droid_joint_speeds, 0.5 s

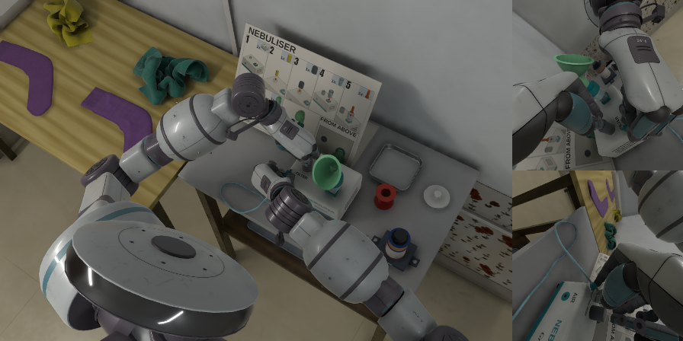R joints 75 17 -83 118 21 -57 -16, 535 265 892, 68 15 -71, -22 98 0, 0, tips 20 43 153, 24 74 155, 9 54 83. L joints 36 44 -7 120 77 -81 -48, 588 246 936, 21 -5 -98, -21 97 -9, 0, tips 21 -50 152, 25 -66 156, 9 -54 85. Torso joints 479. Base. Camera 102 -289 2220, 26 41 -88, 74 -66 -9

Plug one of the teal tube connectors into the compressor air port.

[-0.02, -0.02, -0.01, -0.05, -0.02, 0.03, -0.01, 1.00, 0.000, 0.000, 0.000, 0.000, 0.000, 0.000, 0.000, -0.001, 0.002, 0.00, 0.00, 0.00, 0.00, 0.00, 0.00, 0.00, 1.00, 0.000, 0.000, 0.000, 0.000, 0.000, 0.000, 0.000, 0.000, 0.000, 0.000, 0.000, 0.000, 0.000]
